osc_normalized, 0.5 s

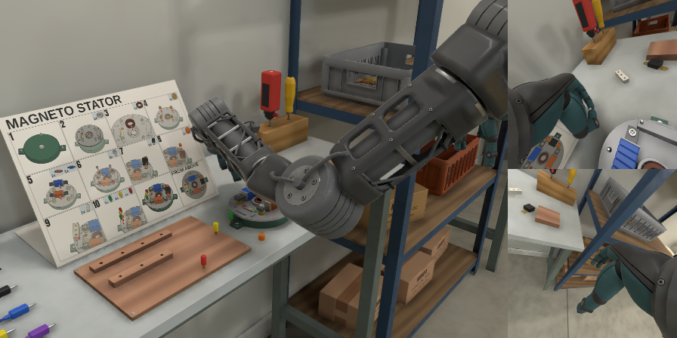R 384 -30 109, 0 0 -100, 100 0 0, 86, tips 15 -4 125, 24 97 125, 6 98 125, -10 40 66. L 543 484 34, -2 -22 -98, -98 20 -3, 0, tips 17 -36 106, 19 -53 107, 7 -44 71, -10 -41 62. Base. Camera -473 733 529, 88 -25 -41, -27 -96 1

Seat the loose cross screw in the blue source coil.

[0.000, 0.000, 0.000, 0.000, 0.000, 0.000, -0.80, 0.000, 0.000, 0.000, 0.000, 0.000, 0.000, 0.000, 0.000, 0.000, 0.000, 0.000, 0.000, 0.100, -0.061, -0.180, 0.006, -0.010, 0.285, 1.00, 0.000, 0.000, 0.000, 0.000, 0.000, 0.000, 0.000, 0.000, 0.000, 0.000, 0.000, 0.000, 0.000, 0.000, 0.000]
